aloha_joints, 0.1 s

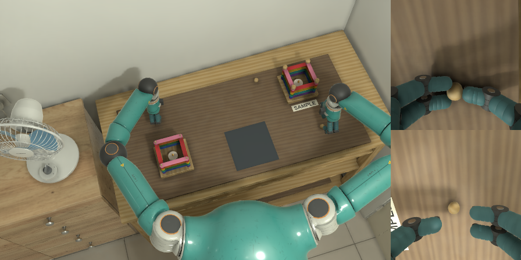R joints 104 94 -83 103 -80 79 26, 491 -389 58, 0 0 -100, -99 -10 0, 31, tips 0 -24 130, 12 23 131, -12 24 131. L joints 104 60 -78 67 -87 83 27, 632 280 13, 0 1 -100, 100 -7 0, 11, tips 0 16 130, 12 -12 131, -12 -12 131. Torso joints 385. Base. Camera -187 88 1585, 42 2 -91, -9 -99 -7
[1.807, 1.041, -1.354, 1.174, -1.513, 1.449, 0.464, 0.09, 0.000, 0.016, 0.130, 0.012, -0.012, 0.131, -0.012, -0.012, 0.131, 1.815, 1.636, -1.441, 1.797, -1.401, 1.376, 0.461, 0.24, 0.000, -0.024, 0.130, 0.012, 0.023, 0.131, -0.012, 0.024, 0.131, 0.385, 0.000, 0.000, 0.000]

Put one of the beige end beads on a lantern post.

[1.806, 1.041, -1.354, 1.174, -1.514, 1.447, 0.465, 0.00, 0.000, 0.011, 0.127, 0.012, -0.010, 0.129, -0.012, -0.010, 0.129, 1.815, 1.636, -1.440, 1.797, -1.401, 1.376, 0.461, 0.24, 0.000, -0.025, 0.130, 0.012, 0.024, 0.131, -0.012, 0.024, 0.131, 0.385, 0.000, 0.000, 0.000]
